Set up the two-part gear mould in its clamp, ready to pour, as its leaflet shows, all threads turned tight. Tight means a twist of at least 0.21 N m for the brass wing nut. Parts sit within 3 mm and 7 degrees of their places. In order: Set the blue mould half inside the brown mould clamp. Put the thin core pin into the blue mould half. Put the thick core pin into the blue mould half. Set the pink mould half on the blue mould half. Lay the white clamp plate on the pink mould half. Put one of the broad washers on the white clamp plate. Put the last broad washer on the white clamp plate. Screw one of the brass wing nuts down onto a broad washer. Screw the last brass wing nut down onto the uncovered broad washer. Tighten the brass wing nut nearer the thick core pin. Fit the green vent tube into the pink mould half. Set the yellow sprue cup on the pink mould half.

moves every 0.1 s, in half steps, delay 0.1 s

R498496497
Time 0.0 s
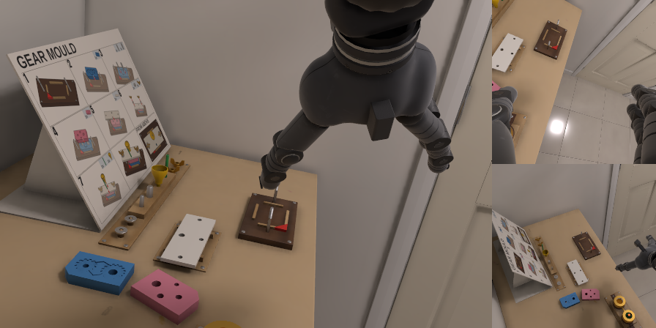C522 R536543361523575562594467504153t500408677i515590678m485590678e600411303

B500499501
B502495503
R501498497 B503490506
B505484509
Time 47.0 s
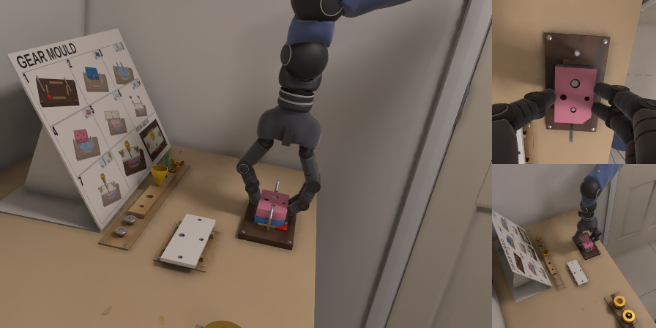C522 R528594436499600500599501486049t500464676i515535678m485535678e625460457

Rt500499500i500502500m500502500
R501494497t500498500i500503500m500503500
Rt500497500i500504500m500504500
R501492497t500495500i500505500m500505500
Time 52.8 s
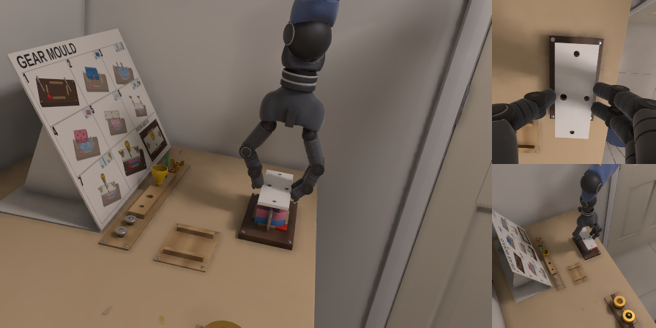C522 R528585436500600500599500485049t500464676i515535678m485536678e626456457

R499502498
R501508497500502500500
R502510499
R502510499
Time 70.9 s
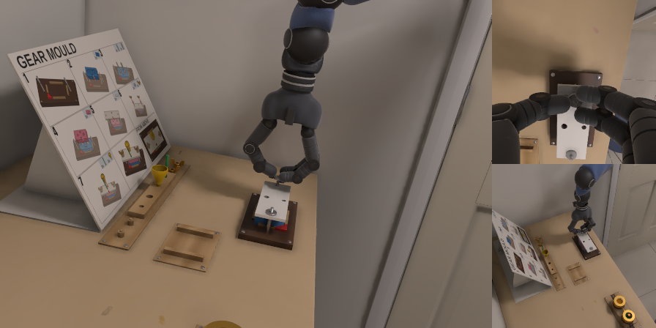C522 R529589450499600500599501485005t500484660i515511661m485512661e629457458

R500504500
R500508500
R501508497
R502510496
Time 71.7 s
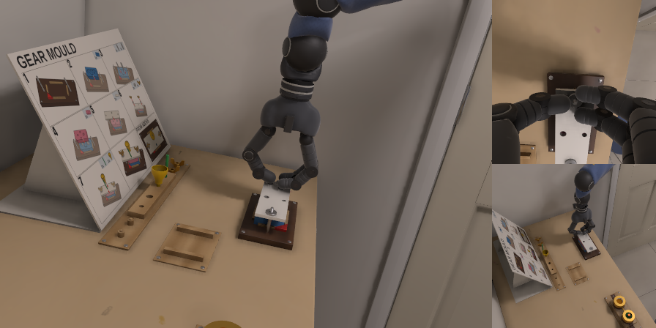C522 R529593451500600500599500485005t500484660i515511661m485512661e628459458

hold
Rt500503497i500498498m500498498
Rt500499498i500503499m500503499
R501494497t500494499i500509500m500508500
Rt500493500i500510500m500510500
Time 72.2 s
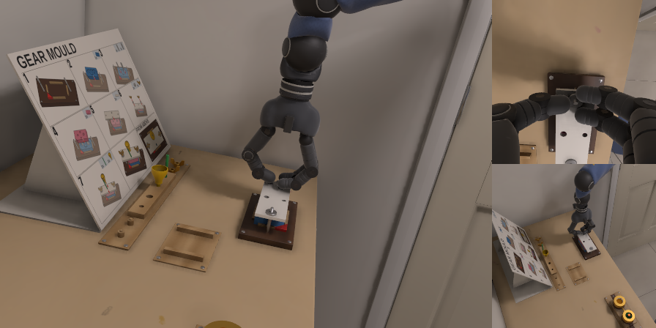C522 R529593451499600500599501485006t500484658i515512660m485513660e628459458

R501496497
Rm500504500
hold
hold
hold
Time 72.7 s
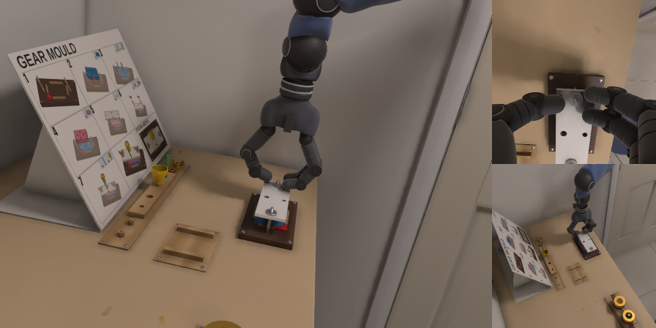C522 R529592451499600500599501485022t500477659i515521660m485522660e628459458

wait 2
R501494497
R501486497
R501476497
R501468497
R502464496e501482497
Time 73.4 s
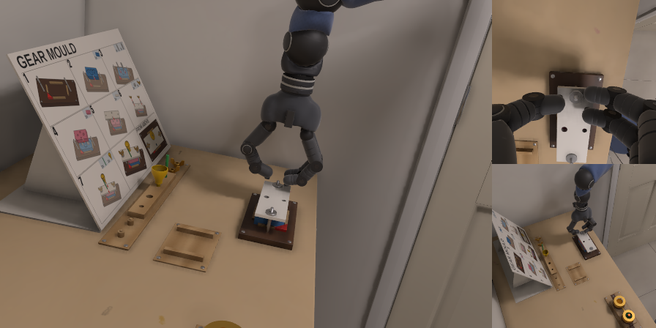C522 R529589451499600500599501485022t500477659i515521660m485522660e629458458

R501470497
hold
hold
hold
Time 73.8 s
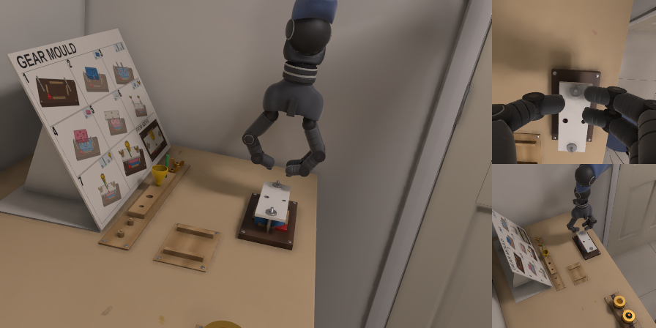C522 R529585451499600500599501485022t500477659i515521660m485522660e630454457

hold
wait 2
R502496496
hold
hold
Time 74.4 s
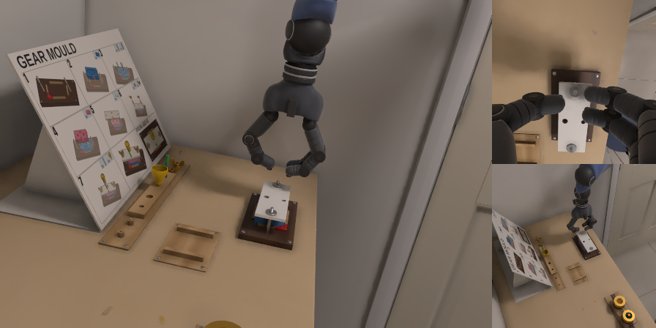C522 R529585451499600500599501485022t500477659i515521660m485522660e630454457

hold
Rt500497503i500503503m500503503
Rt500487511i500517513m500517513
Rt500459521i500542520m500542520
Rt500443516i500556515m500555515
Rt500452506i500549504m500549504
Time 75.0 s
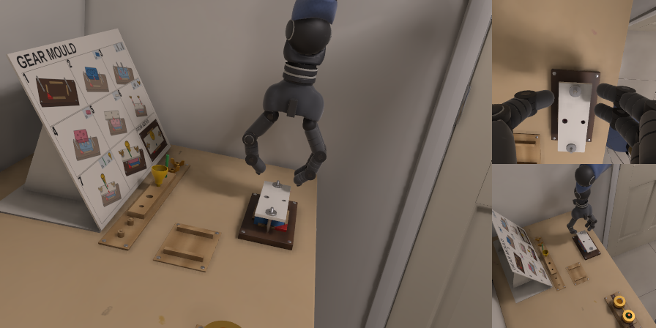C522 R529585451499600500599501485077t500451677i515550678m485550678e630454457

Rt500473498
Rt500486496i500513497m500513497
Rt500493498m500505499
Rt500495499
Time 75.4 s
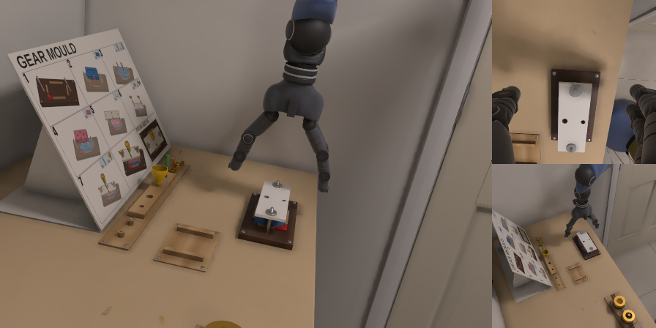C522 R529585451499600500599501485153t500411677i515589678m485589678e630454457

Rt500498500
R496490501t500509500i500491500m500491500
R487478506500498500500t500513500i500488500m500488500
R467472519500494500500i500488500m500489500
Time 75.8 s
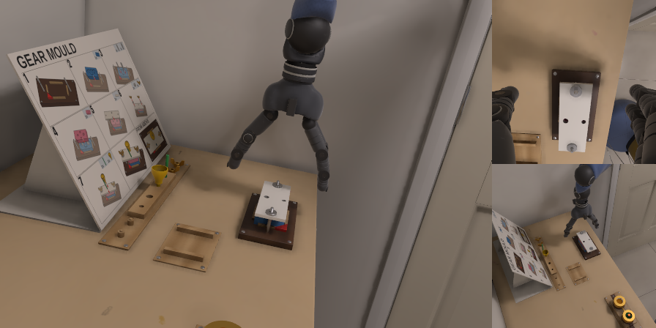C522 R529584451499600500599501485149t500413678i515584678m485585679e630454457

R443478533502490499500t500508499i500489499m500489499
R421492544502488499500t500507500i500489500m500489500
R410504552501486497500t500507500i500488500m500489500e400508472
R406510557502484499500t500506500i500488500m500488500e392512466
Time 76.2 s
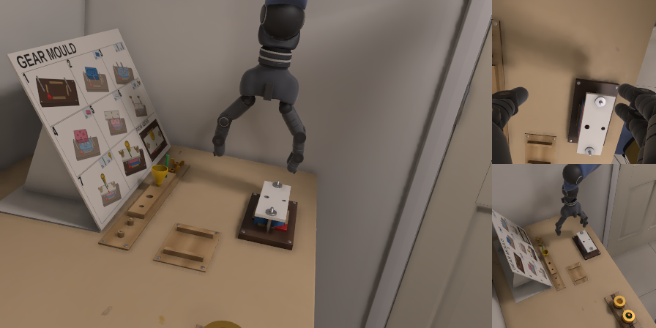C522 R515582459500600500600500493123t500425677i515570678m485570678e619453455

R406510557503484501500t500507500i500488500m500488500e392522463
R406512557501484502500t500508500i500488500m500488500e394542462
R406514557501486502500t500508500i500488500m500488500e391558457
R409516555503486501500t500509500i500488500m500488500e383558445
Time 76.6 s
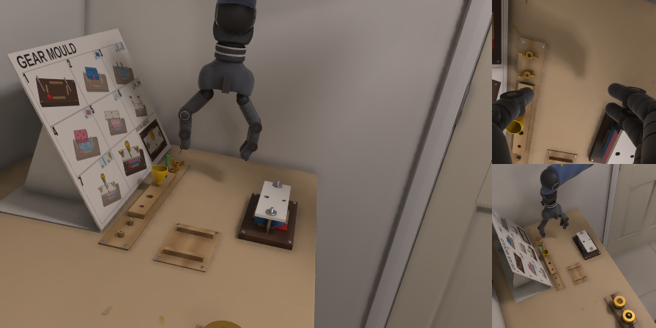C522 R495585472501600499600499505099t500434677i515555678m485556678e597457447

R414520551503486501500t500509500i500488500m500488500
R429520542503488501500t500510500i500488500m500488500
R453522526503492501500t500510500i500488500m500488500
R475516514t500509500i500488500m500488500
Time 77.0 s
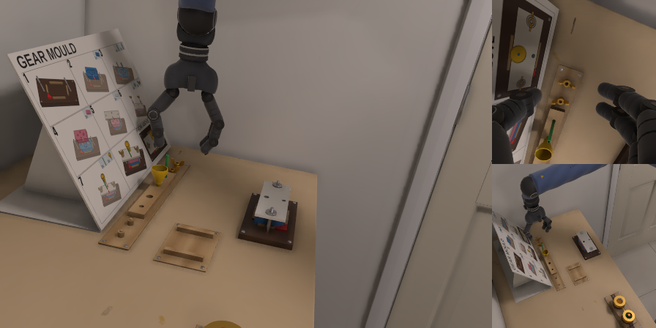C522 R478590482502600499599498514074t500445677i515541678m485542678e574468435

R493506504t500511500i500495500m500495500
R503498501t500512500i500495500m500495500
R503496498503500501500t500512500m500496500
Ri500499500m500499500
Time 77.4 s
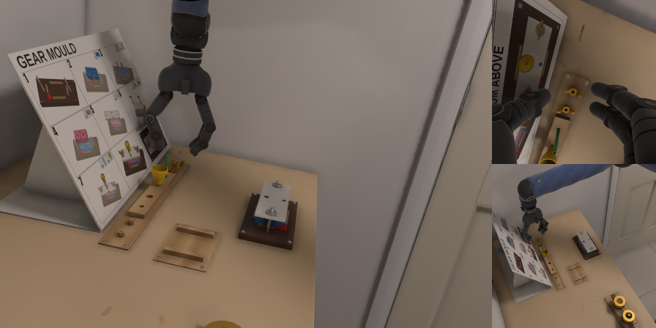C522 R476592483502600500599498515052t500458677i515532678m485533678e568471431

Rt500506498i500494499m500494499
Rt500503499i500499500m500499500
R502504496t500504499i500498499m500498499
R502516496t500509499i500495499m500495499
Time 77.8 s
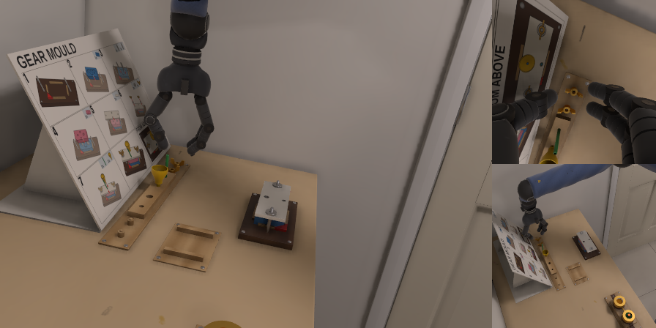C522 R476592483502600500599498515041t500466676i515528678m485529678e568471431

R501528497t500499500i500501500m500500501
R501534497t500503500i500498500m500498500e472556480
R501530497t500498501i500504501m500503501e479556483
R504516495e482538488
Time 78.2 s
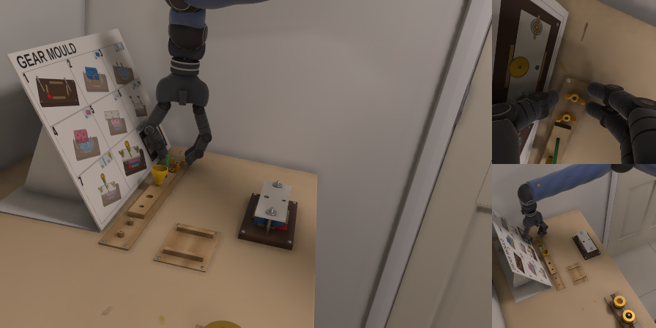C522 R475598484502600500599498515036t500469676i515527677m485527678e566476430

Re486524490
hold
hold
Rt500505500i500495500m500494500
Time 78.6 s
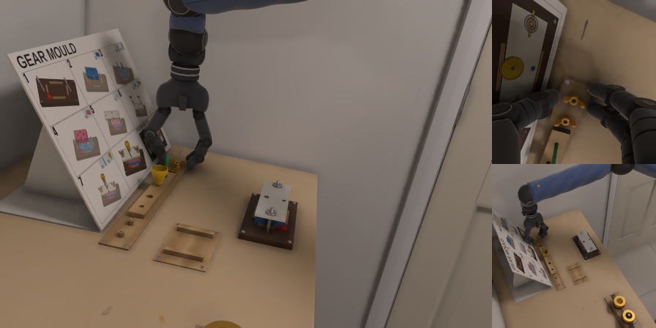C522 R476600483502600500599498515039t500469676i515530678m485529678e567479430

hold
Rt500505500i500495500m500494500
R503496498t500505500i500495500m500495500
Rt500501500i500499500m500498499
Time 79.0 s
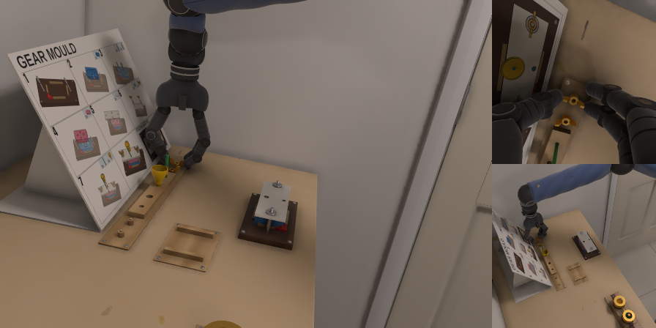C522 R476600483502600500599498515029t500474677i515525678m485524679e567479430

R502496496t500503499i500499499m500496498
Rt500505498i500498499m500495498
hold
R502490496i500497500m500494499
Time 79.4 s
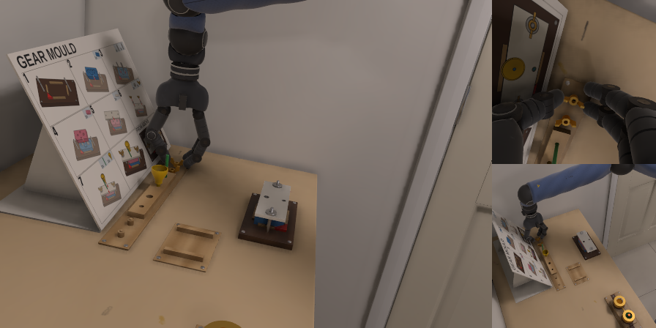C522 R476600484502600500599498515026t500475676i515522677m485524678e566479430

R504476495
R507468493
R513470491499498498500t500505499m500493498
R530474483499496498500
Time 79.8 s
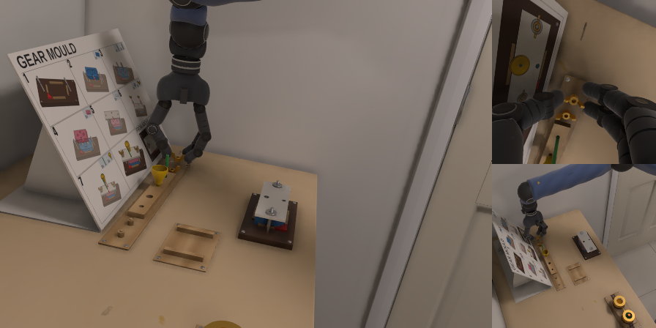C522 R476596483502600500599498515024t500475676i515520677m485524679e568476431

R550472470500492500500
R572468457500488500500
R586466449500486500500
R591468442497486499500
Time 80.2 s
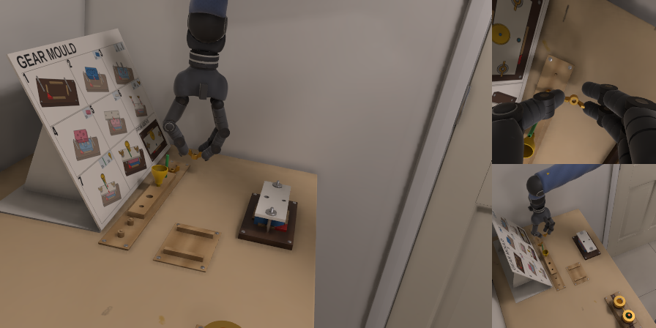C522 R488590477502600501598498522024t500476676i515520677m485524679e582468441

R595470440497484499500
R596470439497484499500
R596470439497484499500e593474532
R596472439496484498500
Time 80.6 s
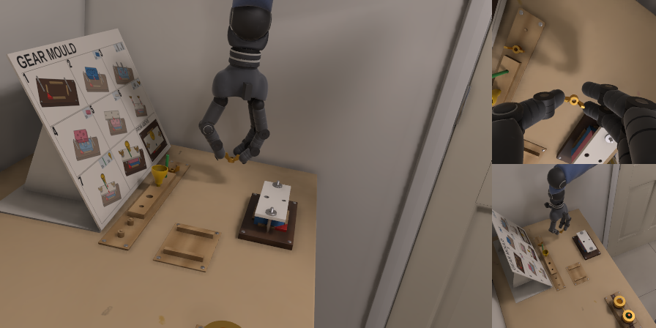C522 R507584465501600501595498532024t500476676i515520677m485524679e606460452

R593474441499484498500
R583484448499486498500
R561498462498490497500
R538508478496494498500
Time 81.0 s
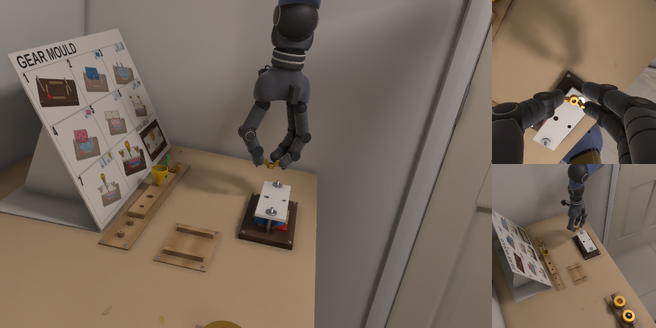C522 R526580454501600501591498542024t500476676i515520677m485524679e626455457

R516510487
R504506495499498498500
R501502497
R502500499
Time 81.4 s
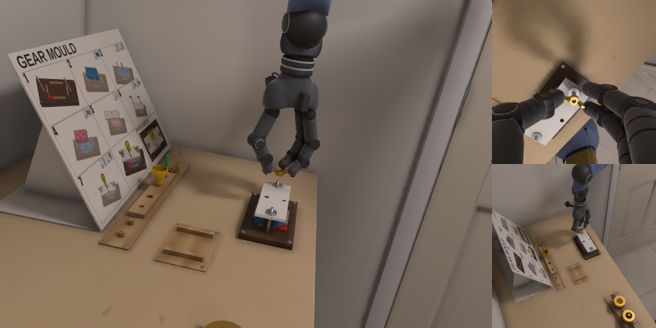C522 R529583452502600500589498545024t500476676i515520677m485524679e629457458

hold
hold
R501498497
hold
hold
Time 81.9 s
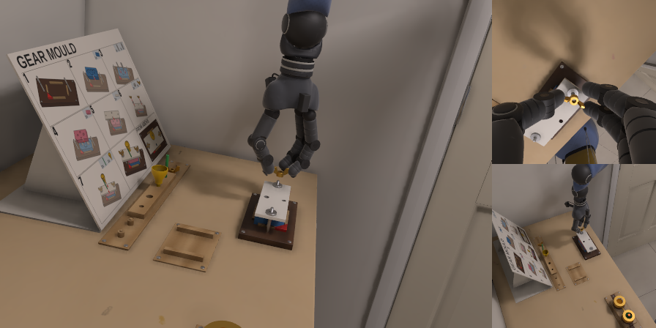C522 R529583452502600500589498545024t500476676i515520677m485524679e629457458

R499500496
R499502496
R499502498
R499500498
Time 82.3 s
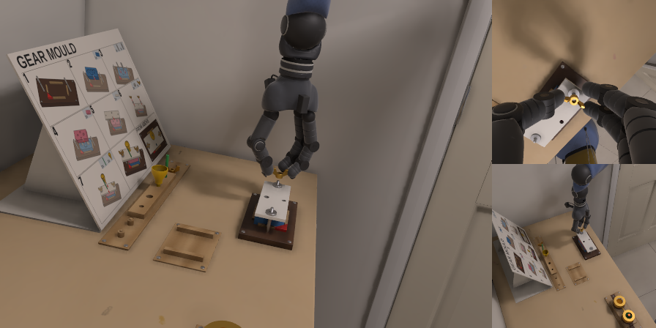C522 R529584452502600500589498545024t500476676i515520677m485524679e629457458

R501500497
hold
hold
hold
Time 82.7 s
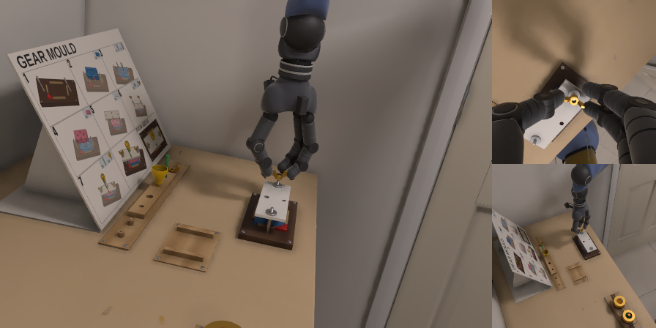C522 R529584452502600500589498545024t500476676i515520677m485524679e628458458

hold
R502500496
R502504496
R501506497
R499504498e492500498
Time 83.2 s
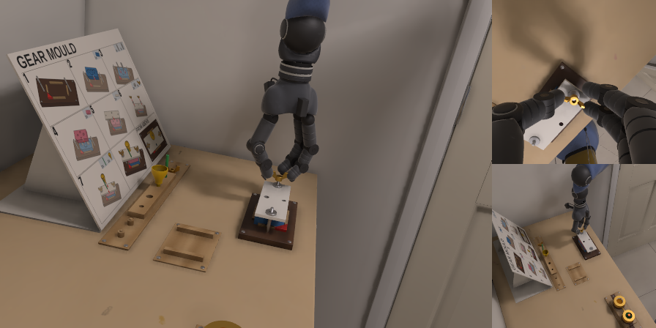C522 R529585452502600500589498545024t500476676i515520677m485524679e628458458

R501502497
hold
hold
hold
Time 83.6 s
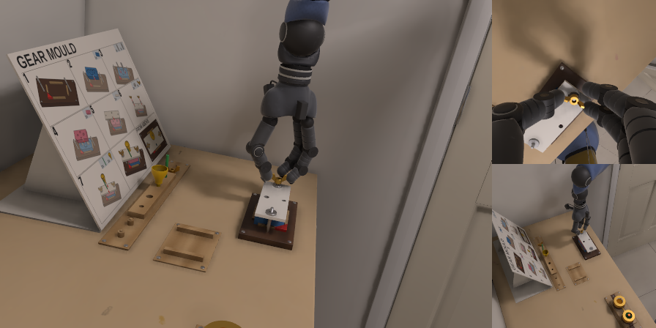C522 R529586452502600500589498545024t500476676i515520677m485524679e628458458

R498496504501500502500t500504499i500499500m500494499
R497496509501500504500t500501500i500499500m500498500
R503496515t500499500i500501500m500501500
R510498519t500497500i500503500m500502499
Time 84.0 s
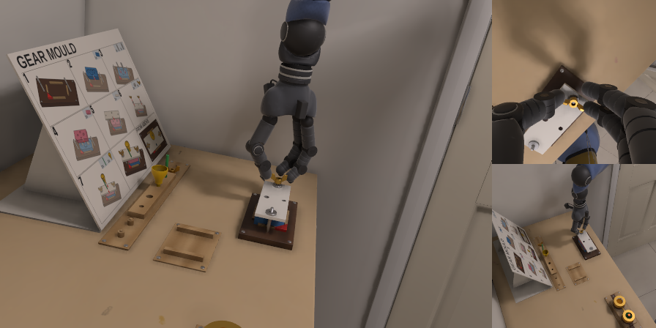C522 R528586454501600500589499545024t500476676i515519677m485524679e629458458

R520498520t500496500i500505500m500504500
R531498518t500494500i500508500m500507500
R540496510i500507501m500505500
R546496501i500505501
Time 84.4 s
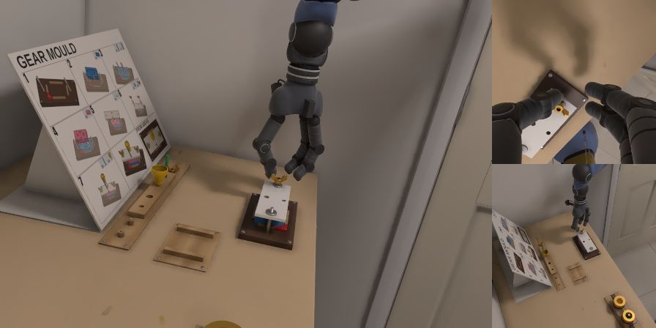C522 R533587458500600500589500545034t500471676i515526677m485529679e633458459

R543496486
R533496474i500502500
R519498456
R502496456m500499500
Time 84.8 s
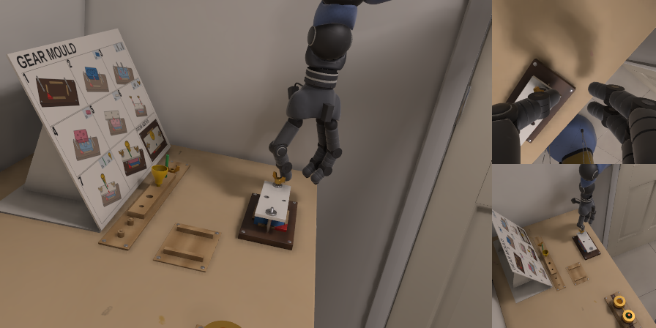C522 R541587455500600500590500544039t500469676i515529678m485531678e642459460

R482496462
R468498473t500497501e461496495
R460498490
R459498507t500496501
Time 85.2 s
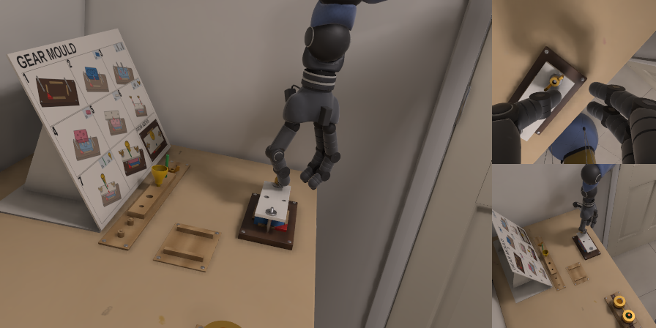C522 R537587449500600500590500545037t500471676i515530678m485530678e638459460

R470498524t500496501
R485496536
R508496538
R525496531
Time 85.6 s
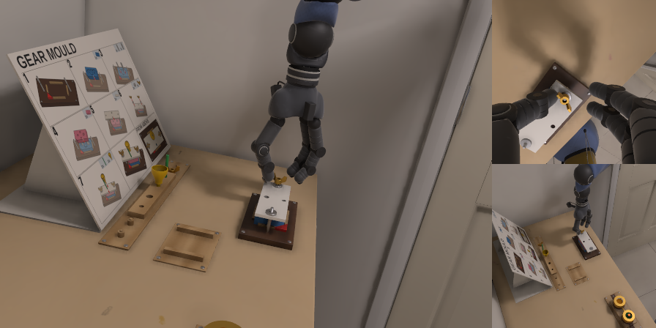C522 R532587455500600500589500545042t500465677i515530678m485530678e633458459

R537498516t500502499
R540498500t500504499
R537498480t500505499
R531500463t500506499
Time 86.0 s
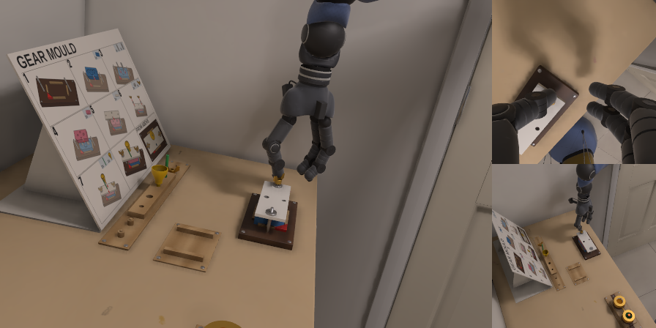C522 R538586459500600501590500544043t500464677i515530678m485530678e639459460

R517500446t500506499e500500500
R497496447t500503500e482498498
R473496463e463496495
R461500480t500498501
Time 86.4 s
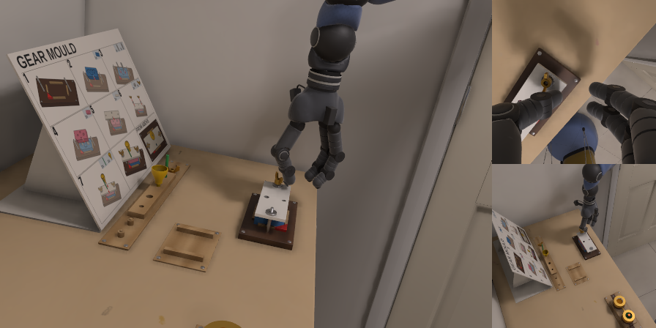C522 R540586450500600501590500544035t500473676i515530678m485530678e641459460

R458500501t500496501
R464498519t500494501
R482496531t500494501
R498496537
